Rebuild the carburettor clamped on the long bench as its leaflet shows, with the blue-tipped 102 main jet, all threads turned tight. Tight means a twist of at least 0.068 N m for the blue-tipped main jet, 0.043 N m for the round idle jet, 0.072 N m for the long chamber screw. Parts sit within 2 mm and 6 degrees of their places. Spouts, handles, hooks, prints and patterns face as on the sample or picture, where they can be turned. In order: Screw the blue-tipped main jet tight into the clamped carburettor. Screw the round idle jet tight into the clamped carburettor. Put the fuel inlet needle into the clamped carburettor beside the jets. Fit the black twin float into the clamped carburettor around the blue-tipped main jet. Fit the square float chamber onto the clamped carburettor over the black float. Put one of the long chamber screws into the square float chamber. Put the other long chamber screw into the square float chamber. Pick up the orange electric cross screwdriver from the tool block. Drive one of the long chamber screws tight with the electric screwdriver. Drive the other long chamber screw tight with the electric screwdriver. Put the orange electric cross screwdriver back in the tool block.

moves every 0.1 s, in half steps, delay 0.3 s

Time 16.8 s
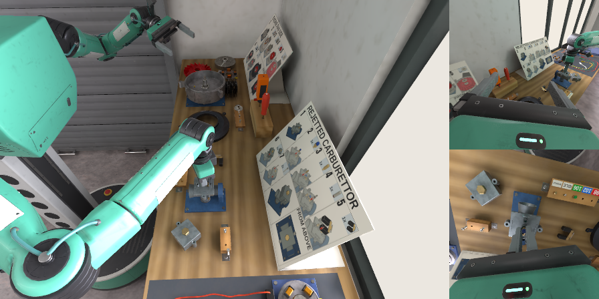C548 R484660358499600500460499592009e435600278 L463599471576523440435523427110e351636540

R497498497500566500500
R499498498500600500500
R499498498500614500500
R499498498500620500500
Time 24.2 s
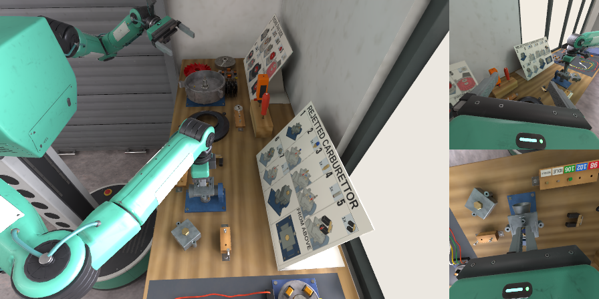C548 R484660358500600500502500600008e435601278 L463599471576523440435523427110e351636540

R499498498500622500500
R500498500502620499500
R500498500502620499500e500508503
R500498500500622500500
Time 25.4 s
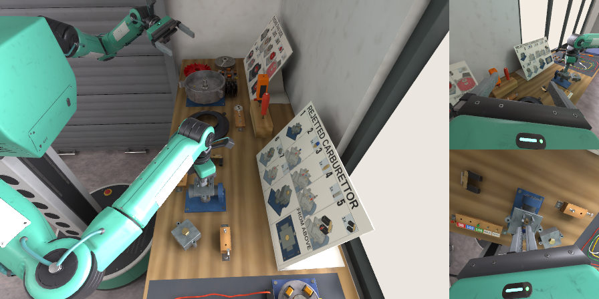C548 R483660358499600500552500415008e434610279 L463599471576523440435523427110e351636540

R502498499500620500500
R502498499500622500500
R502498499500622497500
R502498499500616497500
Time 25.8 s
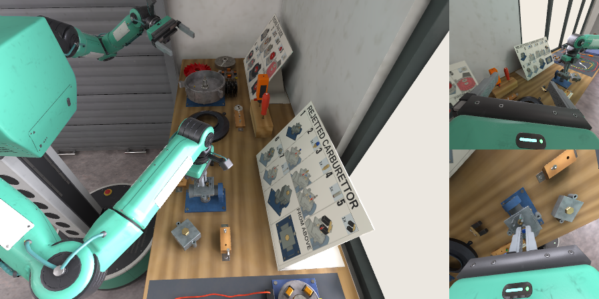C548 R483660358499600500455500411008e433614280 L463599471576523440435523427110e351636540

R500498497500604500500
R500498497500576500500
R500498497500536500500
hold
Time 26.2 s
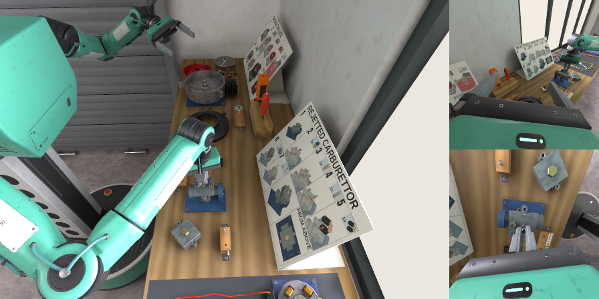C548 R483660358499600500402500478008e432619282 L463599471576523440435523427110e351636540

hold
R500498497500498497506
hold
hold
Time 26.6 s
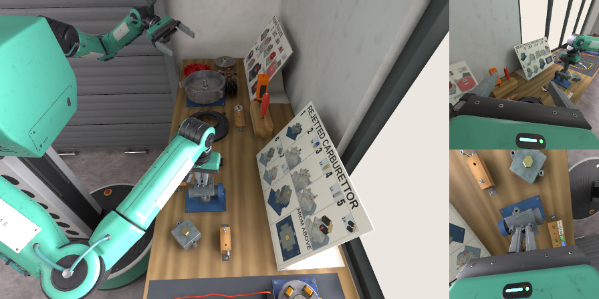C548 R483660358499600500401499512008e431621283 L463599471576523440435523427110e351636540

R496498498500500500500
R496498498500492500500
R499498498500456500500
R499498498500414500500
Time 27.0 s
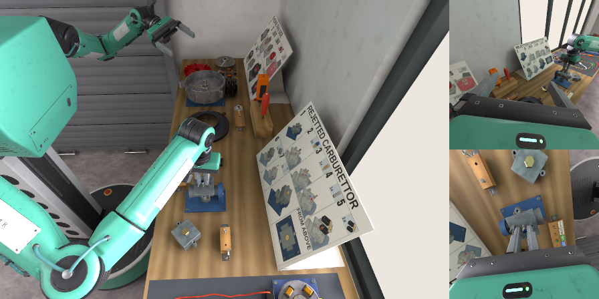C548 R484660358500600500401500512014e431621283 L463599471576523440435523427110e351636540

R499498498500390500500
R497498497500382500500
R497498497500380500500
R499498498500380500500
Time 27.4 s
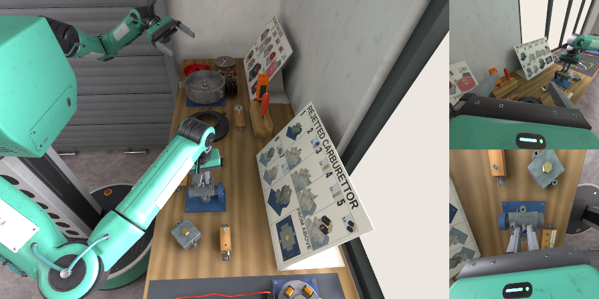C548 R484660358500600500405500470014e432619282 L463599471576523440435523427110e351636540

R497498500500380500500
R499498498502378499500
R496498498502378499500
R497498497500380500500
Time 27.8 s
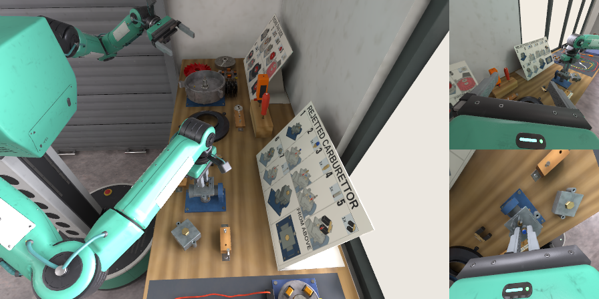C548 R484660358499600500463500407014e433614281 L463599471576523440435523427110e351636540

R499498498500380500500
R499498498500378500500
R499498498502378499500
R497498497500380500500
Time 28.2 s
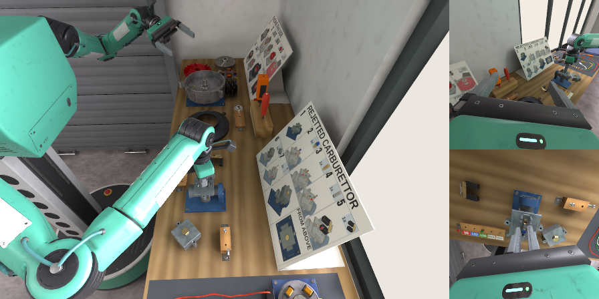C548 R484660358499600500550500413014e433610279 L463599471576523440435523427110e351636540

R497498497500380500500
R497498500500378500500
R497498500500378500500
R499498498500378500500
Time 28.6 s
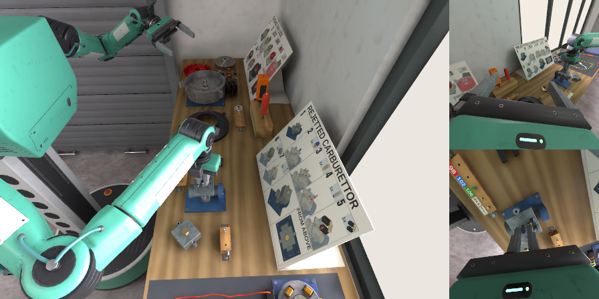C548 R484660358499600500599501485014e434606279 L463599471576523440435523427110e351636540

R499498498502380499500
R499498498500380500500
R497498497500378500500
R497498500500380500500
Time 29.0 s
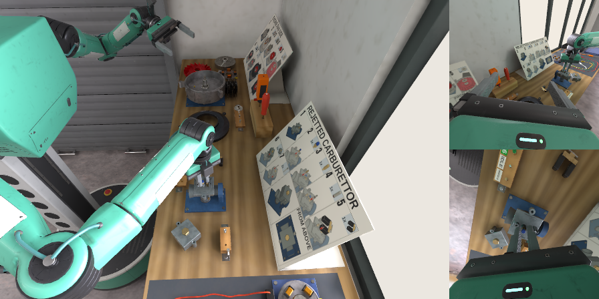C548 R484660358500600500580501559014e435603279 L463599471576523440435523427110e351636540

R497498500500390500500
R497498500500408500495
R497498497500446500500
R497498497500480500497
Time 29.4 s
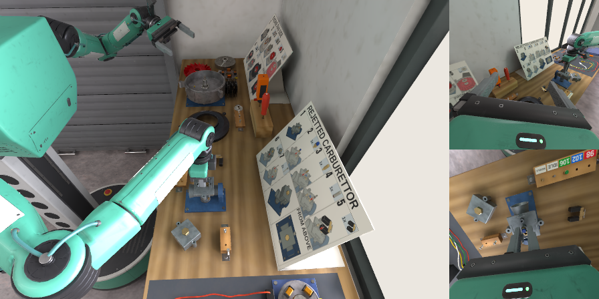C548 R484660358500600500494500600014e435601278 L463599471576523440435523427110e351636540

hold
R499498498500508500500
R499498498500544500500
R499498498500584500500
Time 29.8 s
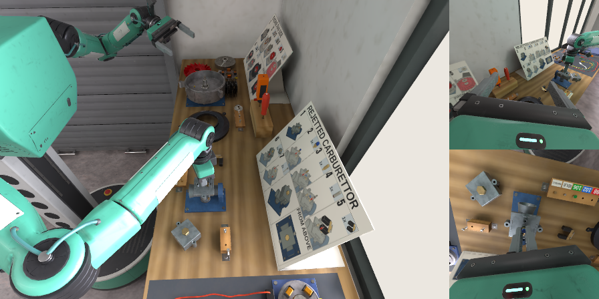C548 R484660358499600500461500592008e435600278 L463599471576523440435523427110e351636540

R499498498500608500500
R499498498500618500500
R499498498500620500500
R499498498500620500500
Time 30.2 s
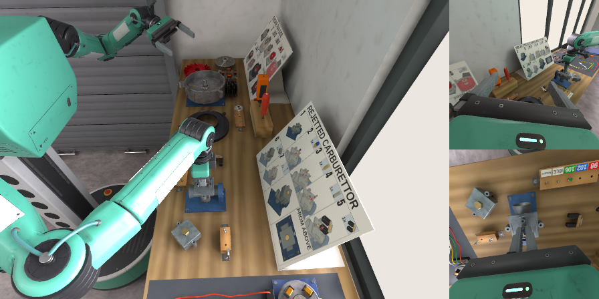C548 R484660358499600500502500600008e435601278 L463599471576523440435523427110e351636540

R499498498502622499500
R498498501502622499500
R500498500500620500500
R500498500500620500500
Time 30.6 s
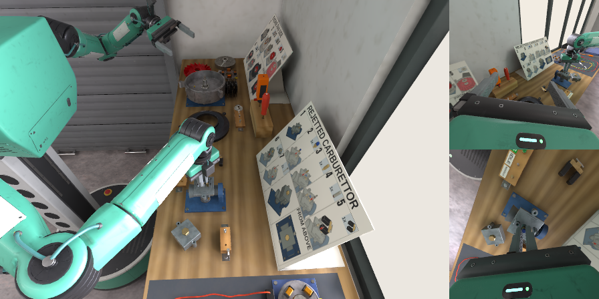C548 R483660358499600500579501562008e435603279 L463599471576523440435523427110e351636540

R500498500502622499500
R500498500502622499500
R501498502500622500500e501512507
R501498502499620498500
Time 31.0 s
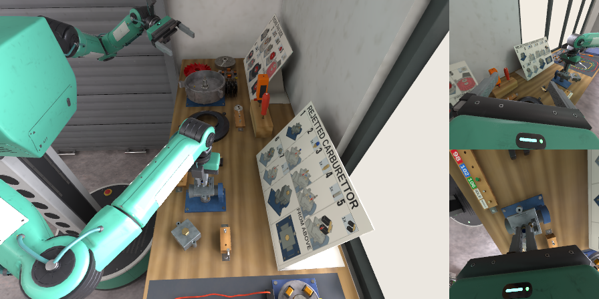C548 R483660357499600500599501488008e434606279 L463599471576523440435523427110e351636540

R503498500500622497500
R503498500500620497500
R503498500502606499500
R502498499502586499500
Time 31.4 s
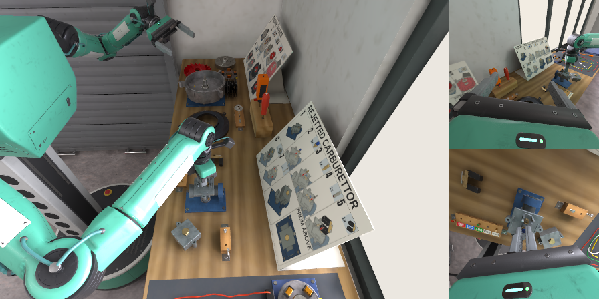C548 R483660358499600500543500410008e434609280 L463599471576523440435523427110e351636540

R502498499500552497500
hold
hold
hold
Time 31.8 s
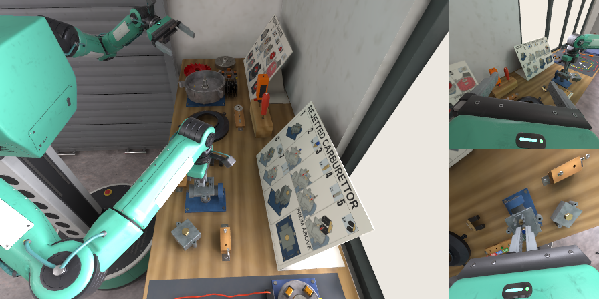C548 R483660358499600500474500404009e433613280 L463599471576523440435523427110e351636540

R500498500500500500508
hold
hold
hold
hold
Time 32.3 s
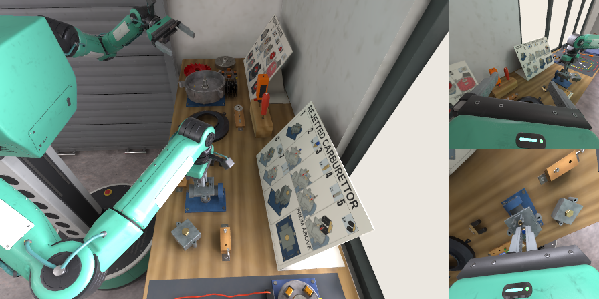C548 R483660358499600500470500405013e433613280 L463599471576523440435523427110e351636540

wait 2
R497488497
R496476498
R487470506502496499500
R477472516500492500500
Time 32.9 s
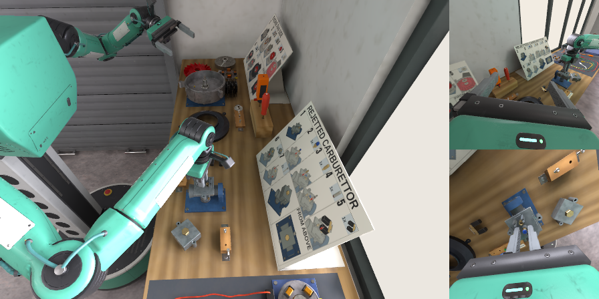C548 R484660358499600500470500405017e433613281 L463599471576523440435523427110e351636540

R460482530500490500500
R444490542500488500500
R443498541500488500500
R452502533500490500500
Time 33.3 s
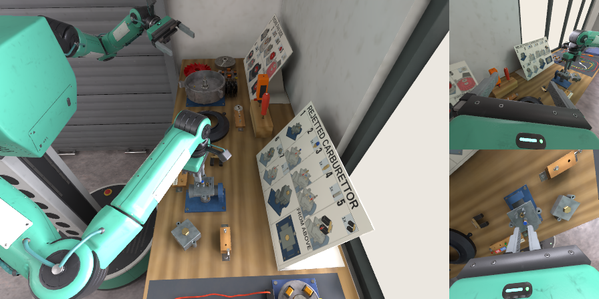C548 R480654360500600500474500404017e434611280 L463599471576523440435523427110e350636540

R452516533500490500500
R448532537501486502500
R449558536501484502500
R459580528500482500500
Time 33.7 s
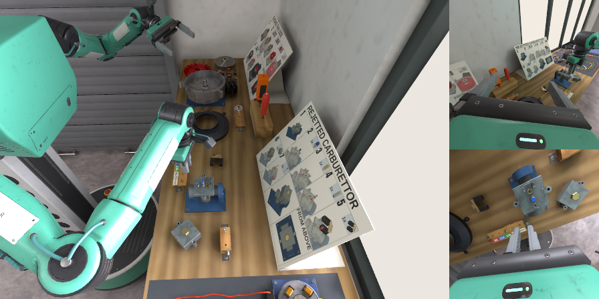C548 R469654369500600500482500402017e435613283 L463599471576523440435523427110e351636540

R475586517500484500500
R488576507500486500500
R494556502500490500500
R497534500500494500500
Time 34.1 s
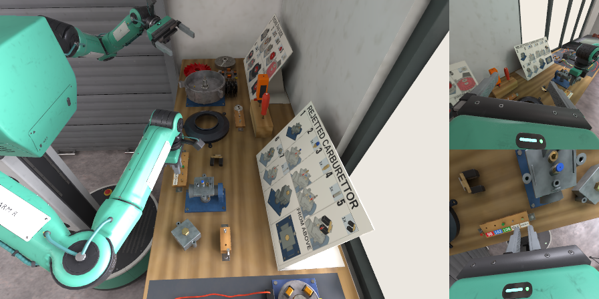C548 R460668376500600500494500400017e434620287 L463599471576523440435523427110e351636540

R499514498
hold
R497498497
hold
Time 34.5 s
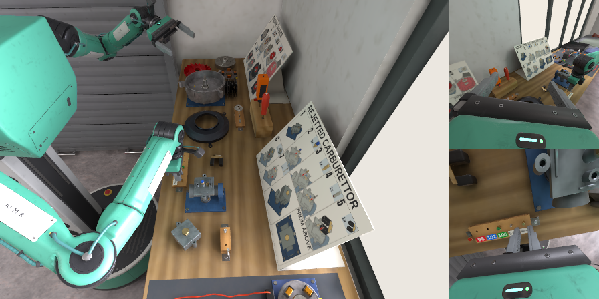C548 R459679377499600500500500400017e432625288 L463599471576523440435523427110e351636540

hold
R499504498
R499512498502498499500
R497520500
R496522498500500500500
R496520498
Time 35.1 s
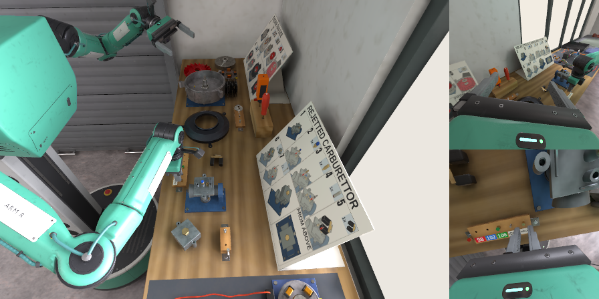C548 R459680376499600500500500400017e432625288 L463599471576523440435523427110e351636540

R499514498
hold
R499500498
hold
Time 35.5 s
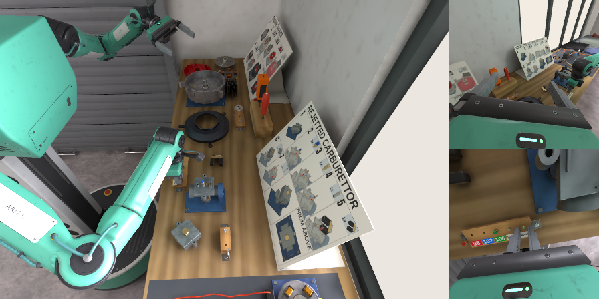C548 R459684376499600500501500400017e431628288 L463599471576523440435523427110e351636540

hold
R499498498500500500483
hold
hold
hold
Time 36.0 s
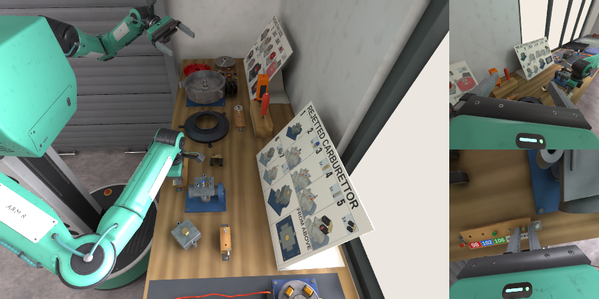C548 R459685376499600500501500400017e431628288 L463599471576523440435523427110e351636540

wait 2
R499494498
R499490498
R499486498
R499480498
R499472498500498497500
R499460498500494497500
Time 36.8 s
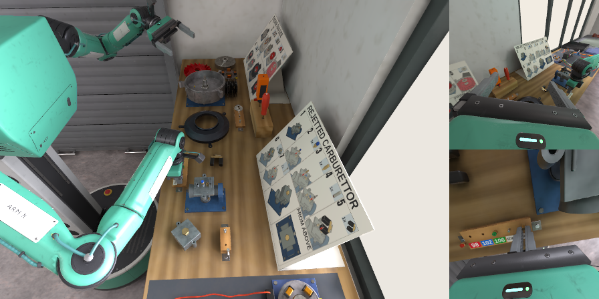C548 R459685376499600500501500400006e431628288 L463599471576523440435523427110e351636540

R500442497500484497500
R498442494500470500500
R504450492498464501500
R510450487500462500500
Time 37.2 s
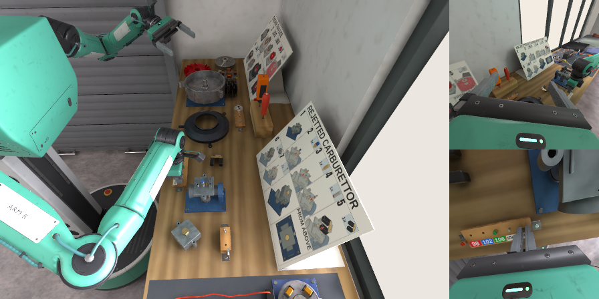C548 R459682376499600500503500400006e431627288 L463599471576523440435523427110e351636540

R513450482500462500500
R515452477501464502500
R520456474501464502500
R525462470500462500500
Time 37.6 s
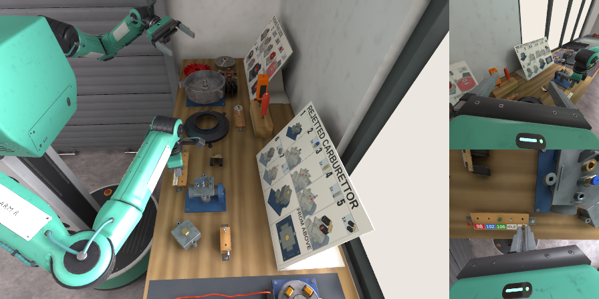C548 R460671375500600500527500404006e434619286 L463599471576523440435523427110e351636540

R525468467500464500500
R528472465500466500500
R528476465500464500500
R530478463499464498500
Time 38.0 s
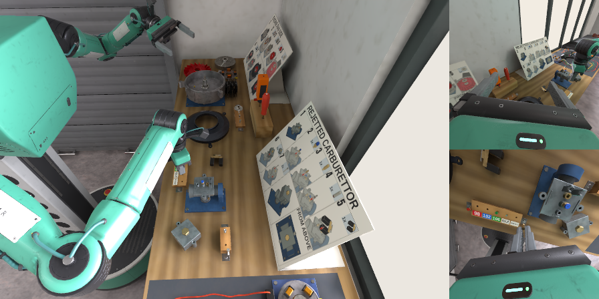C548 R465661370499600500553501415006e434612282 L463599471576523440435523427110e351636540

R533480461500464500500
R531482462500464500500
R525490470502470499500
R515500477502480499500
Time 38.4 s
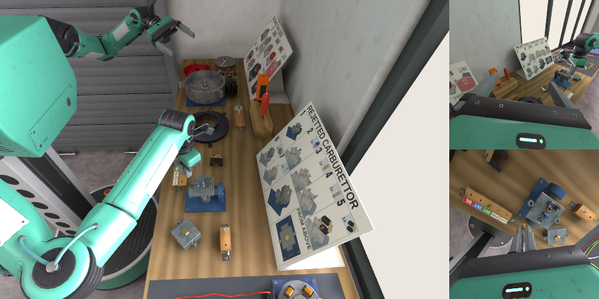C548 R472656363499600500573500432006e433607278 L463599471576523440435523427110e351636540

R507502487500490500500
hold
hold
hold
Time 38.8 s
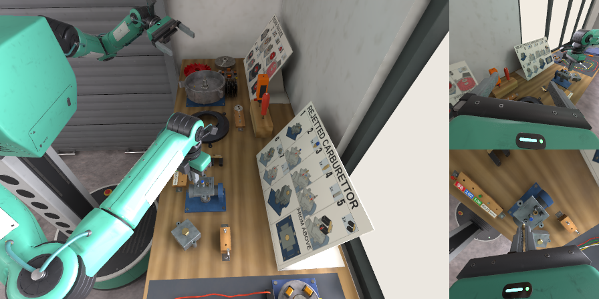C548 R477654357499600500585501448006e432605275 L463599471576523440435523427110e351636540

R499506498
R500516500
R500520500
R499516498
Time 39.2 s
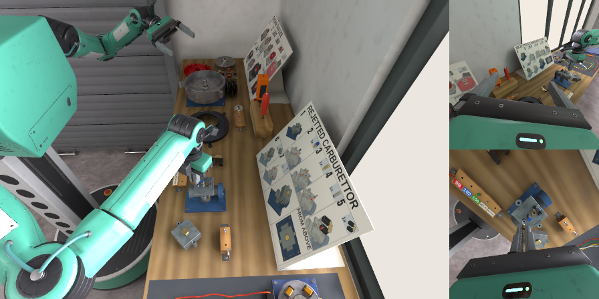C548 R478655356499600500587501450006e432604275 L463599471576523440435523427110e351636540

R497512497
R497510497
hold
hold
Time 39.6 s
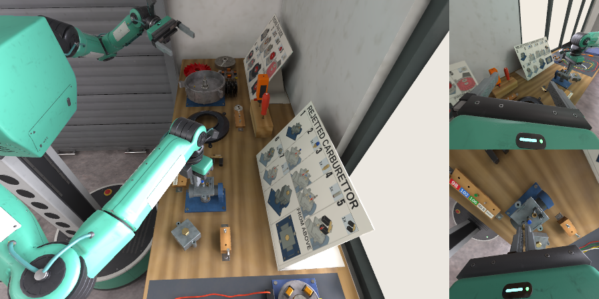C548 R478659356499600500587501450006e432606275 L463599471576523440435523427110e351636540

R496500501500540500500
R494500502499584498500
R494500505499606498500e501508504
R494500505500610500500
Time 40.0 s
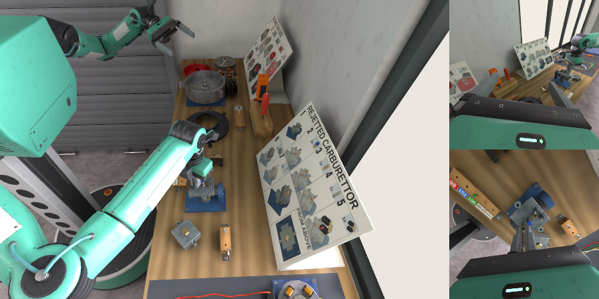C548 R478660356499600500587501450006e432607275 L463599471576523440435523427110e351636540

R495500507500612500500
R498500507500612500500
R498500507502612499500
R501500507502612499500
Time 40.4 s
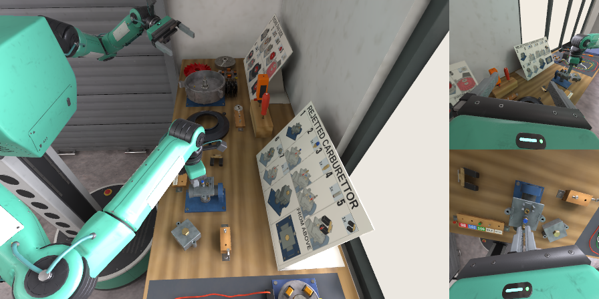C548 R477660357499600500534500406006e432609276 L463599471576523440435523427110e351636540

R502500506500602500500
R501500504500586500510
R500500503500552500505
R500500500500512500500
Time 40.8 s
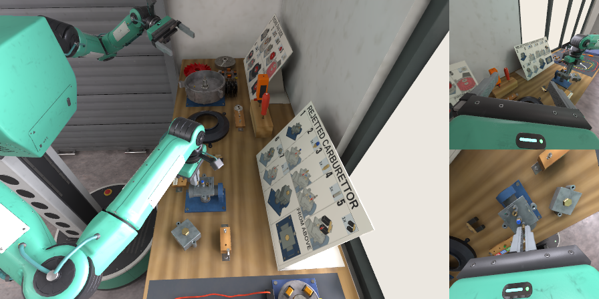C548 R477660358500600500453500412006e432613278 L463599471576523440435523427110e351636540

R496500495502462499500
R494500492502420499500
R495500491500396500500
R497498493500390500500
